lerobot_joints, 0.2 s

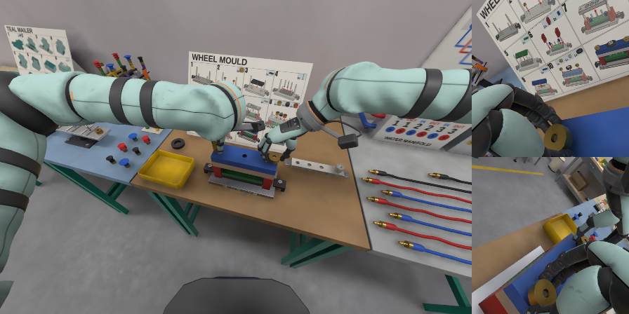R joints 106 73 -85 116 136 -57 -13, 443 -98 989, 0 -1 -100, 7 100 -1, 26, tips 13 20 105, 20 59 106, 5 59 106. L joints 106 45 -75 117 111 -127 157, 484 54 988, 1 0 -100, -94 -35 -1, 26, tips 12 -19 104, 20 -58 105, 5 -58 105. Torso joints 188. Base. Head 1 39. Camera 181 0 1302, 64 1 -77, 1 -100 0
{"right_j1.pos": 106.0, "right_j2.pos": 72.7, "right_j3.pos": -84.6, "right_j4.pos": 116.4, "right_j5.pos": 135.7, "right_j6.pos": -56.8, "right_j7.pos": -13.1, "right_grip.pos": 32, "right_thumb_x.pos": 13.1, "right_thumb_y.pos": 20.2, "right_thumb_z.pos": 104.9, "right_index_x.pos": 20.4, "right_index_y.pos": 58.9, "right_index_z.pos": 105.9, "right_middle_x.pos": 5.4, "right_middle_y.pos": 58.7, "right_middle_z.pos": 105.6, "left_j1.pos": 105.9, "left_j2.pos": 45.3, "left_j3.pos": -75.1, "left_j4.pos": 116.9, "left_j5.pos": 111.1, "left_j6.pos": -126.5, "left_j7.pos": 156.7, "left_grip.pos": 32, "left_thumb_x.pos": 12.4, "left_thumb_y.pos": -19.2, "left_thumb_z.pos": 104.5, "left_index_x.pos": 19.8, "left_index_y.pos": -57.8, "left_index_z.pos": 105.2, "left_middle_x.pos": 5.3, "left_middle_y.pos": -57.8, "left_middle_z.pos": 105.3, "t1.pos": 188.3, "forward.pos": 0.0, "left.pos": 0.0, "turn_left.pos": 0.0, "pan.pos": 0.6, "tilt.pos": 38.7}

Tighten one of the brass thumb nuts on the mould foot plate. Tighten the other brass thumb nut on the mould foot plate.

{"right_j1.pos": 105.8, "right_j2.pos": 72.9, "right_j3.pos": -84.9, "right_j4.pos": 117.0, "right_j5.pos": 134.8, "right_j6.pos": -55.5, "right_j7.pos": -12.4, "right_grip.pos": 28, "right_thumb_x.pos": 13.1, "right_thumb_y.pos": 24.2, "right_thumb_z.pos": 103.9, "right_index_x.pos": 19.4, "right_index_y.pos": 56.0, "right_index_z.pos": 104.9, "right_middle_x.pos": 5.4, "right_middle_y.pos": 56.7, "right_middle_z.pos": 104.5, "left_j1.pos": 104.8, "left_j2.pos": 45.1, "left_j3.pos": -74.2, "left_j4.pos": 117.0, "left_j5.pos": 111.0, "left_j6.pos": -127.4, "left_j7.pos": 156.5, "left_grip.pos": 13, "left_thumb_x.pos": 13.4, "left_thumb_y.pos": -25.2, "left_thumb_z.pos": 103.5, "left_index_x.pos": 19.8, "left_index_y.pos": -57.2, "left_index_z.pos": 105.2, "left_middle_x.pos": 5.3, "left_middle_y.pos": -55.8, "left_middle_z.pos": 104.3, "t1.pos": 189.8, "forward.pos": -0.1, "left.pos": 0.0, "turn_left.pos": 0.0, "pan.pos": 0.7, "tilt.pos": 38.7}
